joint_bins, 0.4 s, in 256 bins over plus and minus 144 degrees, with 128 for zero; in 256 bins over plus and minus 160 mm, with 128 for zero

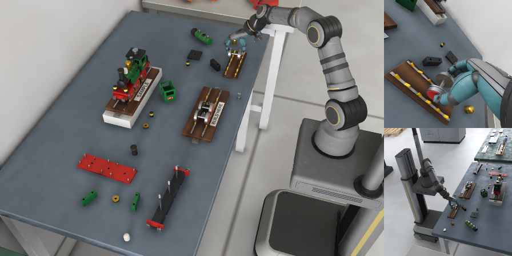R joints 49 37 3 77 35 44 -66, 498 -338 70, 0 0 -100, 100 -1 0, 46, tips 13 10 105, 20 68 106, 5 69 105. Torso joints 465. Base. Camera 254 996 1061, 21 -64 -74, -95 -30 -1

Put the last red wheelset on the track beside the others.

121 119 130 142 127 120 134 99 128 128 128 128 128 128 128 128 128 128 128 128 128
